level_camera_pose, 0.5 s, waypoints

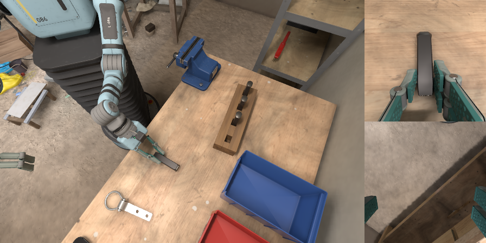R -567 556 111, 0 100 0, 97 0 23, 120. L -120 632 172, 56 75 -35, -53 -1 -85, 24. Camera 662, -4 90 43, 100 5 0
R358639278500600500597500523120 L470658293556575465447499415024

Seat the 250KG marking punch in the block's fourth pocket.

L474658308557575466448500414017
